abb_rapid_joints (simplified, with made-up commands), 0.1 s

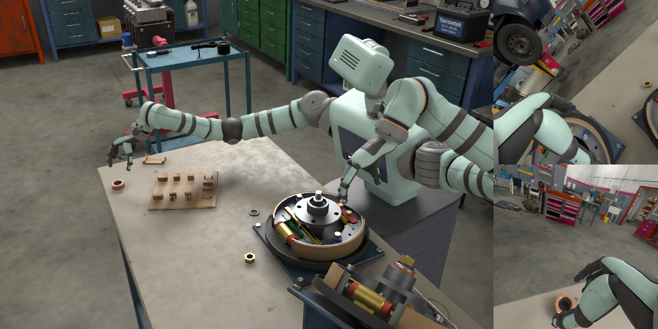R joints 67 51 -1 63 54 -93 88, 733 -469 86, 37 27 -89, 57 -82 -1, 38, tips 13 5 105, 13 74 105, 5 36 62. L joints 114 97 -48 119 140 -119 92, 444 279 299, 0 1 -100, -100 0 0, 81, tips 13 10 103, 18 -89 104, 3 -90 105. Torso joints 137. Base. Camera 1031 804 814, -45 -73 -51, -84 54 -3
T_ROB_R: MoveAbsJ [67.2,50.5,-1.3,62.7,54.5,-92.7,87.9], v10, fine, tool0;
T_ROB_R: g_MoveTo 37.9;
T_ROB_R: Set_thumb [12.9,4.6,104.6];
T_ROB_R: Set_index [13.0,73.7,105.2];
T_ROB_R: Set_middle [5.1,36.5,62.4];
T_ROB_L: MoveAbsJ [113.5,97.1,-47.9,118.7,139.7,-119.2,92.4], v10, fine, tool0;
T_ROB_L: g_MoveTo 80.6;
T_ROB_L: Set_thumb [12.7,10.3,103.3];
T_ROB_L: Set_index [17.8,-89.0,104.3];
T_ROB_L: Set_middle [3.5,-89.5,105.2];
Set_torso [137.3];
Set_base [0.0,0.0,0.0];

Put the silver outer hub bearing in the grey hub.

T_ROB_R: MoveAbsJ [67.2,49.4,-2.8,57.6,48.7,-85.9,89.2], v300, fine, tool0;
T_ROB_R: g_MoveTo 37.8;
T_ROB_R: Set_thumb [12.9,5.2,104.6];
T_ROB_R: Set_index [13.0,73.9,105.3];
T_ROB_R: Set_middle [5.1,36.3,62.9];
T_ROB_L: MoveAbsJ [113.5,97.2,-47.9,118.7,139.7,-119.2,92.4], v10, fine, tool0;
Set_base [0.1,0.1,0.0];
